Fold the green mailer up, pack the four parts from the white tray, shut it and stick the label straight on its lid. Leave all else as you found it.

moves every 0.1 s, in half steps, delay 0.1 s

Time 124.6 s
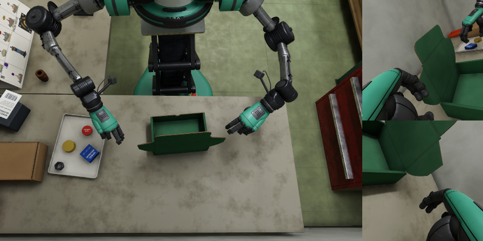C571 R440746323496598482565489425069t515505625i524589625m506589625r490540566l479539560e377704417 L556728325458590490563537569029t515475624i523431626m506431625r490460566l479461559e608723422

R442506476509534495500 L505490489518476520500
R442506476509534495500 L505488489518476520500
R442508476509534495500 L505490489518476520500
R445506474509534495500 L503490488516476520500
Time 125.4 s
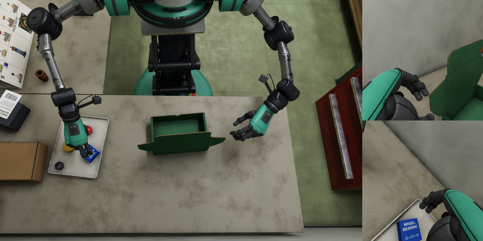C571 R416749313499600496520497402069t515505625i524589625m506589625r490540566l479539560e378705416 L557723321436576493523528593031t515476624i523430625m506430625r490460566l478461559e609724424

R467504486504520498500 L503490490516476520500
R483502492502512498500 L503490490518476522500
R492500497 L505490490518476522500
L505490490516476520500
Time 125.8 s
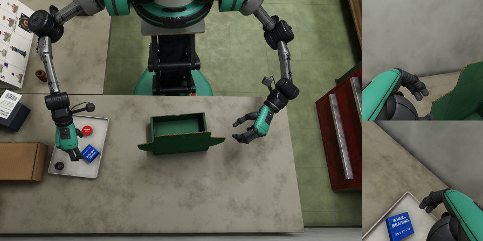C571 R410750310501600500508500400069t515505625i524589625m506589625r490540566l479539560e379706415 L557721318426567490503518598031t515476624i523430625m506430625r490460566l478461559e609724425

L503490492516478518500
L503490492514482516500
L503494494511486511500
L500496498505492507500
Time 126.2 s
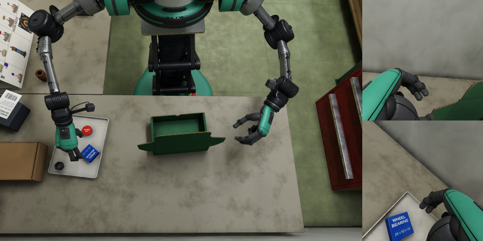C571 R410750310501600499508499400069t515505625i524589625m506589625r490540566l479539560e379706415 L558719316420559486486506599031t515476624i523430625m506430625r490460566l478461559e609724425

L500498500
hold
L500500500500500500500
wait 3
R500496500 L500498502
hold
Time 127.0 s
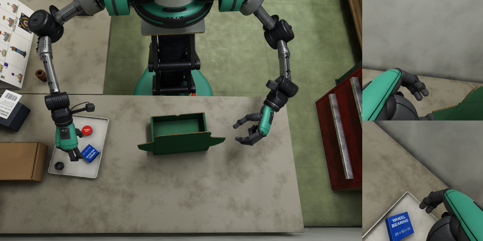C571 R410750310500600499508499400069t515505625i524589625m506589625r490540566l479539560e379706415 L558718316420557484484504599031t515476624i523430625m506430625r490460566l478461559e609724425

hold
hold
R500504500500508500500
R502508498500516500500
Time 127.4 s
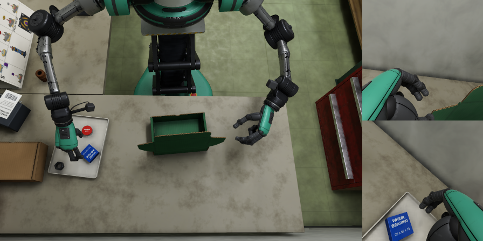C571 R410749310500600499508499400069t515505625i524589625m506589625r490540566l479539560e379706415 L558718316420557484484504599031t515476624i523430625m506430625r490460566l478461559e609724425

R504514498500526500500
R506518497500532500500
R507520495500536500500
R507518495500538500500
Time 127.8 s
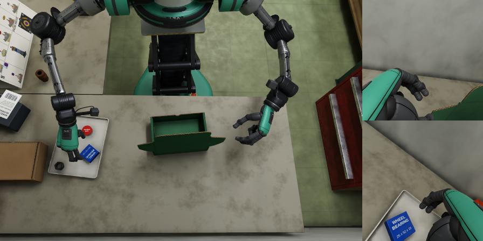C571 R411752310501600499491499400069t515505625i524589625m506589625r490540566l479539560e380709414 L558718316420557484484504599031t515476624i523430625m506430625r490460566l478461559e609724425

R506520497500538500500e518520482
R506520497500536502500
R506520497500536502500
R506520497502536500500
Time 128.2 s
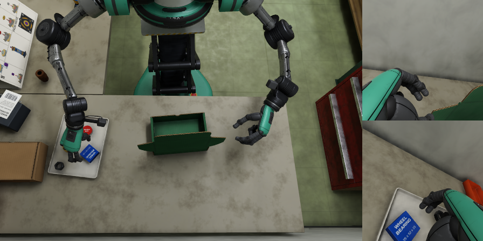C571 R412756309500600499464499407069t515505625i524589625m506589625r490540566l479539560e384713410 L558718316420557484484504599031t515476624i523430625m506430625r490460566l478461559e609724425

R506522497502534500500
R504526496500528500500
R502534498500518500500
R502540500500508500500
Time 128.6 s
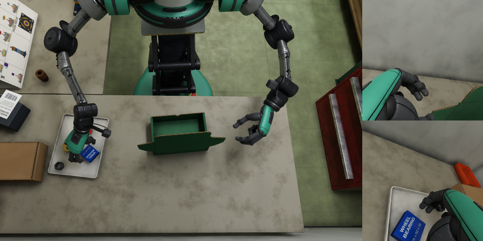C571 R413761308500600500443500418069t515505625i524589625m506589625r490540566l479539560e390719406 L558718316420557484484504599031t515476624i523430625m506430625r490460566l478461559e609724425

R502538500
R500528500
R498514500
hold
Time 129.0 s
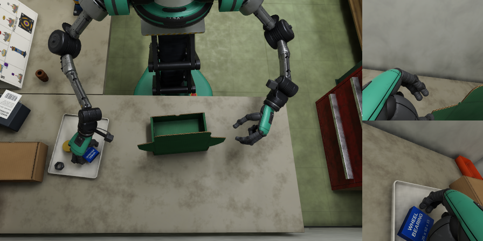C571 R414769308500600500440500420069t515505625i524589625m506589625r490540566l479539560e392721406 L558718316420557484484504599031t515476624i523430625m506430625r490460566l478461559e609724425

hold
hold
Rt500504500i500495500m500495500
hold
Rt500504500i500495500m500495500
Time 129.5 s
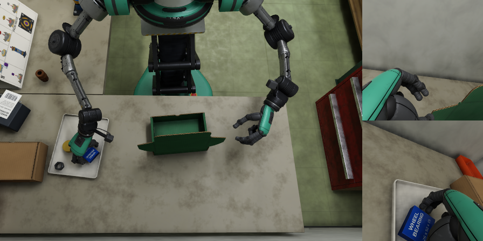C571 R413769308500600500440500420065t515506625i524586625m506587625r490540566l479539560e392722406 L558718316420557484484504599031t515476624i523430625m506430625r490460566l478461559e609724425

Rt500504500i500495500m500495500
Rt500504500i500495500m500495500
Rt500504500i500495500m500495500
Rt500504500i500495500m500495500
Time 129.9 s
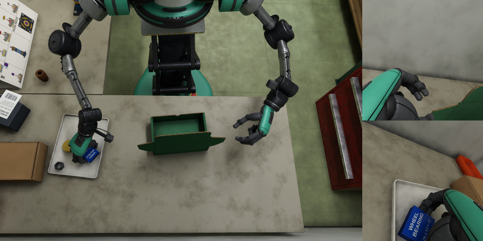C571 R413769308500600500440500420055t515511625i524581625m506581625r490540566l479539560e392721406 L558718316420557484484504599031t515476624i523430625m506430625r490460566l478461559e609724425

Rt501500500i500499500m501500500
Rt501506500i500498500m500498500r500500499l500500499
Rt501512499i499496499m500496499r500500497l500500497
Rt501516498i499494499m500494498l501500497
Rt500514498i499493499r500500497
Rt500515498i500491499m500492498r500500497l501501497
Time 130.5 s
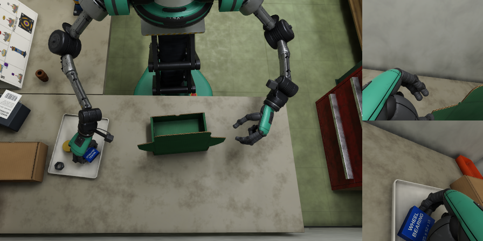C571 R413769308500600500440500420052t515513625i524579625m506579625r490540564l479539557e392721406 L558718316420557484484504599031t515476624i523430625m506430625r490460566l478461559e609724425

hold
Rr500500497
Rr500500497l500500498
hold
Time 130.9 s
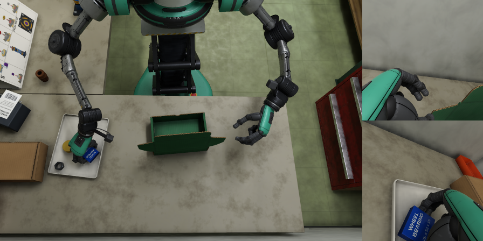C571 R413769308500600500440500420051t515513624i524579625m507579625r490540560l479540554e392722406 L558718316420557484484504599031t515476624i523430625m506430625r490460566l478461559e609724425

R502494500r500501497l500500498
R502486500
R502470502500498500500
R506452505500496500500t501515498m499492499r499501499l500501499
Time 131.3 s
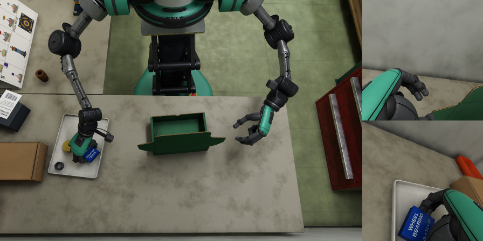C571 R414768308500600500440500420051t515513624i524579625m507579625r490541557l479540552e392721406 L558718316420557484484504599031t515476624i523430625m506430625r490460566l478461559e609724425

R519438510500488500500
R538436520500480500500e484476502
R559448531500474500500r500502499l500501499
R576464538500468500500
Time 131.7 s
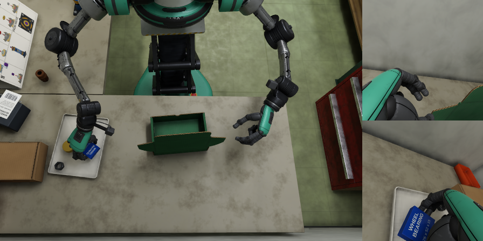C571 R418757310500600500447500416051t515513624i524579625m506579625r490541557l478541551e389718406 L558718316420557484484504599031t515476624i523430625m506430625r490460566l478461559e609724425

R588476544502466500500 L500500500
R592480546502466500500
R596484543500466500500
R596486539500466498500
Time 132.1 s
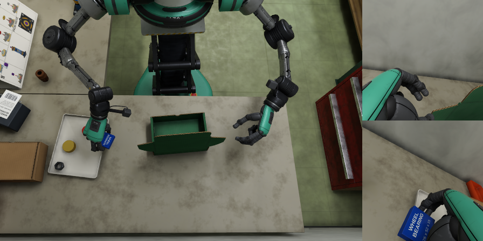C571 R435751319500600500468500405051t515513624i524579625m506579625r490543556l478542551e389717407 L558718316420557484484504599031t515476624i523430625m506430625r490460566l478461559e609724425

R599488531500468498500
R602492523500470500500e534518467
R605494515500472500500e545518461
R603496511502474500500
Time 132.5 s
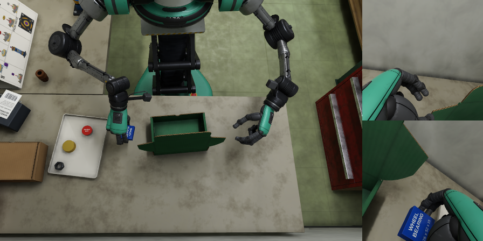C571 R456749325500600499491499400051t515513624i524579625m506579625r490543556l478542551e394721403 L558718316420557484484504599031t515476624i523430625m506430625r490460566l478461559e609724425

R606496509500476498500
R605500511500482498500
R605500511500488500500
R605500511500494500500
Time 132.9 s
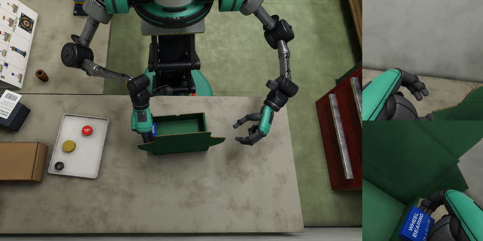C571 R479748327500600500508500400051t515513624i524579625m506579625r490543556l478542551e406726394 L558718316420557484484504599031t515476624i523430625m506430625r490460566l478461559e609724425

R605502513
R605502513e582506469
R601504513e581502473
R597508513e579502480
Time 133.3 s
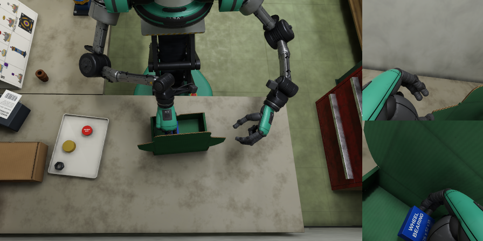C571 R501749330500600500511500401051t515513624i524579625m506579625r490543556l478542551e424728387 L558718316420557484484504599031t515476624i523430625m506430625r490460566l478461559e609724425

R581524511e565506493
R560540506e544510503
R536556506e523514511
R518564504
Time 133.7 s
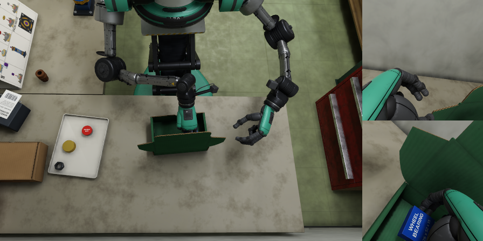C571 R518754331500600500511500401051t515513624i524579625m506579625r490543556l478542551e438729384 L558718316420557484484504599031t515476624i523430625m506430625r490460566l478461559e609724425

R506558501
R502548500
R500534500
R500522502
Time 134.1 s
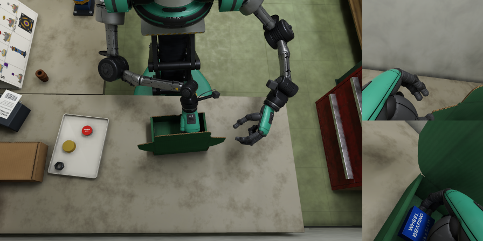C571 R521766332500600500511500401051t515513624i524579625m506579625r490543556l478542551e439732387 L558718316420557484484504599031t515476624i523430625m506430625r490460566l478461559e609724425

R498510502
hold
hold
hold
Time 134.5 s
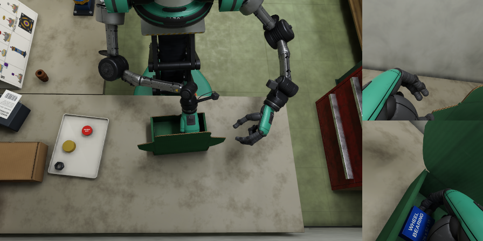C571 R521769332500600500511499401051t515513624i524579625m506579625r490543556l478542551e439733388 L558718316420557484484504599031t515476624i523430625m506430625r490460566l478461559e609724425

Rt501508500i499496500m500496500
Rt500501500i500500501m500499500
Rt500499500i500501500m500501500
Rt500499500i500502500m500502500
Rt500498500m500502500
Rt500497500i500503500m500503500
R500500500t500496500i500505500m500505500r500498504l500499503
Rt500497500r500499503
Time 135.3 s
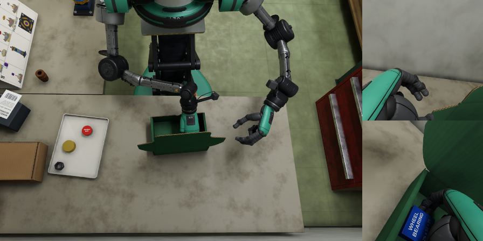C571 R521770332500600500511500401057t515510624i524582626m506582625r490543556l478542551e439733388 L558718316420557484484504599031t515476624i523430625m506430625r490460566l478461559e609724425

Rt500499500r500498507l501498506
Rl500499503
R500494500r500500504l500500503
R500484500r500500502l500500502
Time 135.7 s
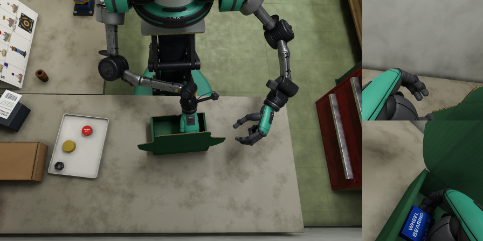C571 R521770332500600500511500401064t515507624i524586626m506586625r490541562l478540556e439734388 L558718316420557484484504599031t515476624i523430625m506430625r490460566l478461559e609724425

R500466500r500500502
R502442500
R494428499r500500502l501500501
R480422500e488476479
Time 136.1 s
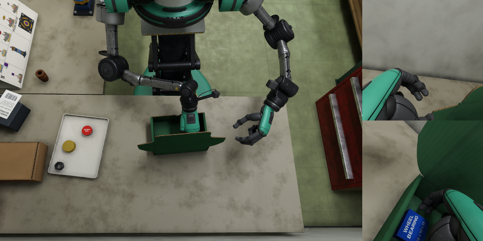C571 R521763332500600499511499401064t515507624i524586626m506586625r490541565l478540558e439732387 L558718316420557484484504599031t515476624i523430625m506430625r490460566l478461559e609724425

R456434497
R428456494r500499500l500499501
R406476492
R394488491
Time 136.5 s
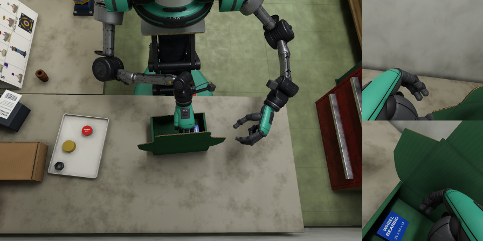C571 R512749331500600499511499401064t515507624i524586626m506586625r490541566l479540559e433729384 L558718316419557484484504599031t515476624i523430625m506430625r490460566l478461559e609724425

R390492490
R388494490e406484532
R390496490e408478536
R391498488
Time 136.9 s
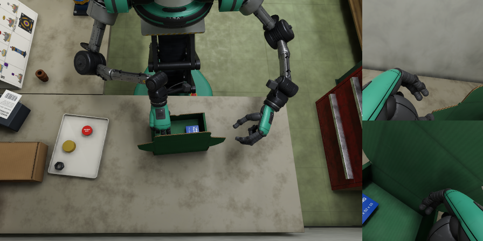C571 R489747329500600500511499401064t515507624i524586626m506586625r490540566l478539559e414727390 L558718316419557484484504599031t515476624i523430625m506430625r490460566l478461559e609724425

R391500488
R389498488
R389498486
R391500486
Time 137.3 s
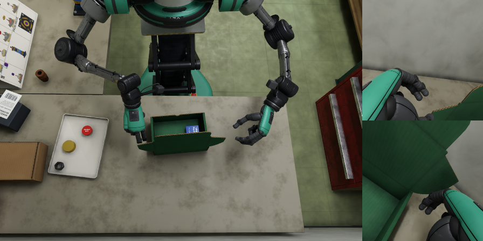C571 R466747327500600500511500401064t515507624i524586626m506586625r490540566l478539559e396722400 L558718316419557484484504599031t515476624i523430625m506430625r490460566l478461559e609724425

R391502486e434448551
R391502484
R389502484
R391502484
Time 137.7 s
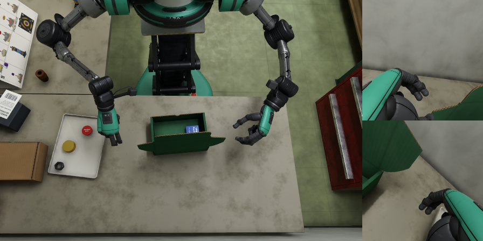C571 R443748324500600500511500401064t515507624i524586626m506586625r490540566l478539559e383711411 L558718316419557484484504599031t515476624i523430625m506430625r490460566l478461559e609724425

R391502484
R391502484
R389502484
R389502482
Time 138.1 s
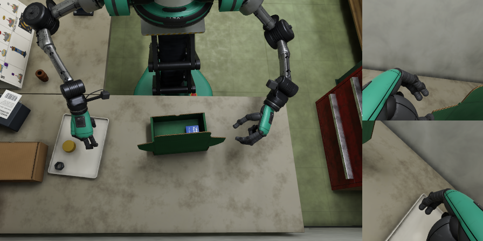C571 R420748321500600500511500401064t515507624i524586626m506586625r490540566l478539559e375700420 L558718316419557484484504599031t515476624i523430625m506430625r490460566l478461559e609724425

R393502482
R399504485500498500500
R415502489
R439502491
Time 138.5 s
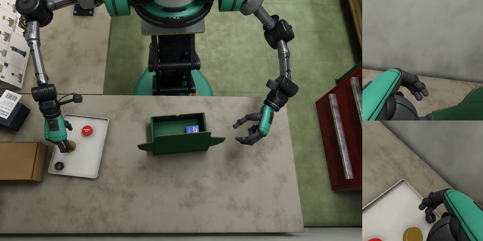C571 R397749318501600500511500401064t515507624i524586626m506586625r490540566l478539559e373693423 L558718316420557484484504599031t515476624i523430625m506430625r490460566l478461559e609724425

R464500494
R486500498
hold
hold
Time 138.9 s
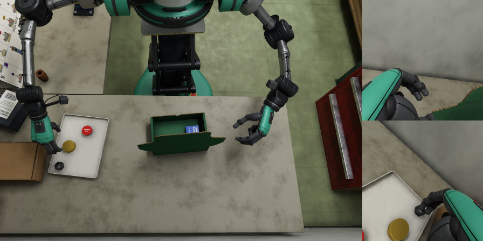C571 R388749316501600500511500401064t515507624i524586626m506586625r490540566l478539559e373693423 L558718316420557484484504599031t515476624i523430625m506430625r490460566l478461559e609724425

R500500500
R502508500
R506524499
R512546499
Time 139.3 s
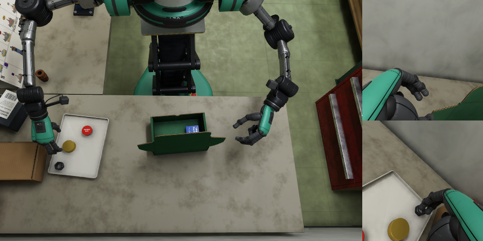C571 R388750316500600500511500401064t515507624i524586626m506586625r490540566l478539559e373693423 L558718316420557484484504599031t515476624i523430625m506430625r490460566l478461559e609724425

R514562498
R512566497
R508560501
R502546500
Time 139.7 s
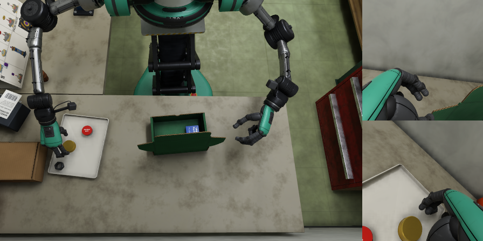C571 R391763316501600500511500401064t515507624i524586626m506586625r490540566l478539559e375699422 L558718316420557484484504599031t515476624i523430625m506430625r490460566l478461559e609724425

R502532500
R500518500
R500508502
hold
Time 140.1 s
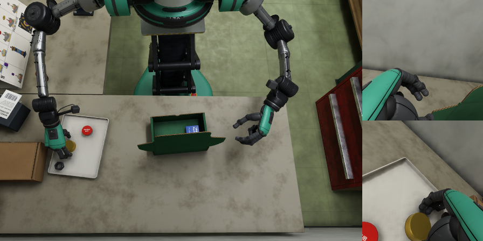C571 R391769316501600500511500401064t515507624i524586626m506586625r490540566l478539559e376703421 L558718316420557484484504599031t515476624i523430625m506430625r490460566l478461559e609724425

hold
hold
Rt500505500i500496500m500495500
hold
Rt500505500i500495500m500495500
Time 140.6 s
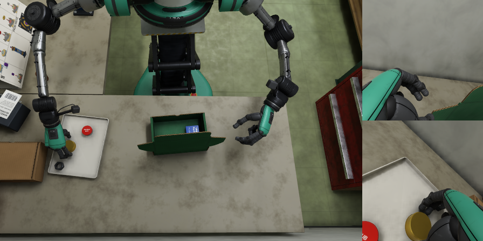C571 R391769316500600500511500401060t515509624i524584626m506584625r490540566l478539559e376703422 L558718316420557484484504599031t515476624i523430625m506430625r490460566l478461559e609724425

Rt500504500i500495500m500495500
Rt500504500i500495500m500495500
Rt500504500i500495500m500495500
Rt500504500i500495500m500495500
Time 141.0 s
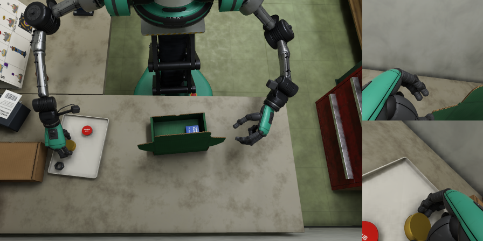C571 R391769316500600500511500401049t515514624i524578626m506578626r490540566l478539559e376703422 L558718316420557484484504599031t515476624i523430625m506430625r490460566l478461559e609724425

Rt500499500i500494500m500500499
Rt500502500i500499500m500499500
Rt500508499i499497499m500497499r500501499l500500499
Rt501515498i499495499m500493499r500500497l501500497
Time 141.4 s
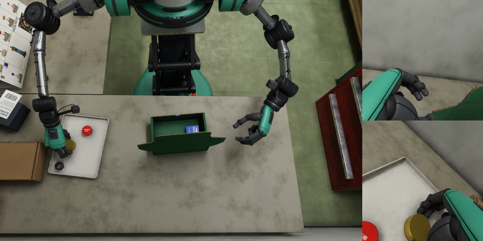C571 R391769316500600500511500401047t515514625i524575626m506576625r490540566l478539559e376703422 L558718316420557484484504599031t515476624i523430625m506430625r490460566l478461559e609724425

Rt501516498i499493499m500493498
Rt501516498i499492499m500492498r500500497l501501497
Rm500492498r500500497l501501497
Rr500500497
Rr500500497l500500498
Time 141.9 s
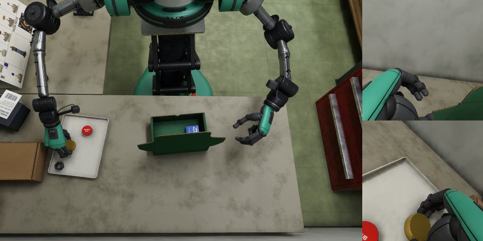C571 R391769316500600500511500401045t515516624i524575626m506576625r490540562l479540555e376703422 L558718316420557484484504599031t515476624i523430625m506430625r490460566l478461559e609724425

Rr500500497l500500498
R500494500
R500486500
R502470500r500501498l500501499
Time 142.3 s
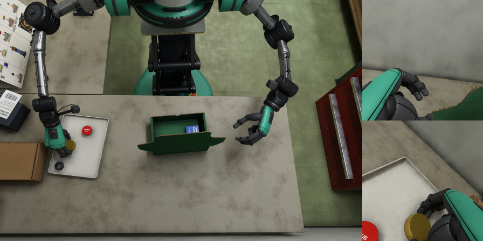C571 R391769316500600500511500401045t515516624i524575626m506576625r491540559l479540553e376703422 L558718316420557484484504599031t515476624i523430625m506430625r490460566l478461559e609724425

R508450501
R524438503498500500500
R546440507r499501499l500501499
R569452512
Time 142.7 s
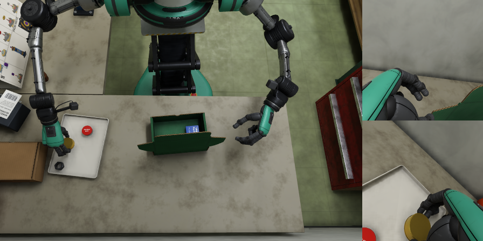C571 R393760316501600500511500401045t515516624i524575626m506576625r491541557l479541552e374699422 L558718316420557484484504599031t515476624i523430625m506430625r490460566l478461559e609724425

R591470514
R603482515r500502499
R607488516500500500500e514530479
R607488516
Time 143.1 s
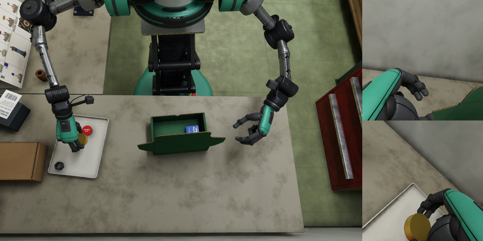C571 R411753319500600499511499401045t515516624i524575626m506576625r490542556l478542551e375699421 L558718316420557484484504599031t515476624i523430625m506430625r490460566l478461559e609724425

R607488516
R609490516
R609488516
R609490516
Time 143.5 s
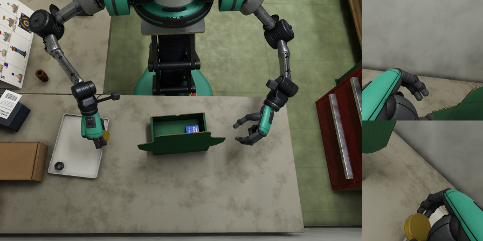C571 R434750322500600499511499401045t515516624i524575626m506576625r490543556l478542551e380708415 L558718316420557484484504599031t515476624i523430625m506430625r490460566l478461559e609724425

R607492514
R608494510
R610496508
R610498508498500500500
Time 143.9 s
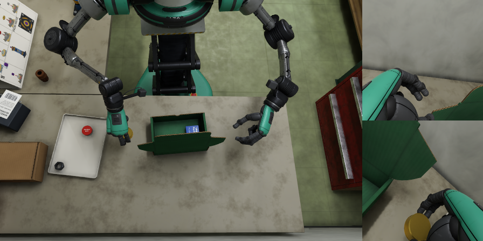C571 R457749324500600499511499401045t515516624i524575626m506576625r490543556l478542551e391719405 L558718316420557484484504599031t515476624i523430625m506430625r490460566l478461559e609724425

R610500508
R610500510e578524452
R609502512e579518456
R605506513e581516462
